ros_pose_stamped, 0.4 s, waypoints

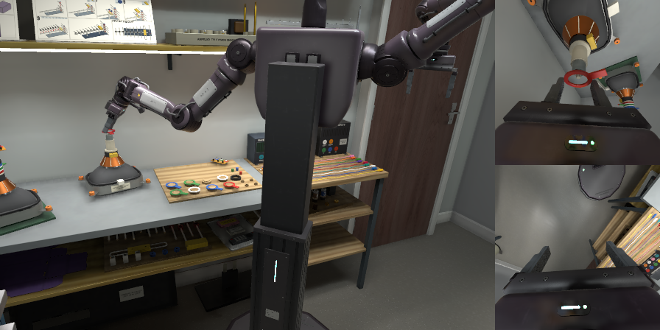R 286 -360 506, 0 0 -100, 19 98 0, 110. L 72 853 276, -21 46 -86, -91 -42 0, 52. Base. Camera -1006 -219 661, 87 34 -36, 38 -93 3
right_pose: {position: {x: 0.2858, y: -0.3605, z: 0.5060}, orientation: {x: 0.097, y: 0.995, z: 0.000, w: 0.002}}
right_gripper: {position: 0.1100}
left_pose: {position: {x: 0.0719, y: 0.8529, z: 0.2755}, orientation: {x: -0.815, y: 0.518, z: 0.219, w: 0.141}}
left_gripper: {position: 0.0516}
base: {forward: 0.0000, left: 0.0000, turn_left: 0.000}

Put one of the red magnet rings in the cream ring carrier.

right_pose: {position: {x: 0.2861, y: -0.3602, z: 0.5057}, orientation: {x: 0.097, y: 0.995, z: 0.001, w: 0.002}}
left_pose: {position: {x: 0.0712, y: 0.8528, z: 0.2465}, orientation: {x: -0.813, y: 0.521, z: 0.219, w: 0.141}}
left_gripper: {position: 0.0416}
base: {forward: 0.0000, left: -0.0001, turn_left: 0.000}
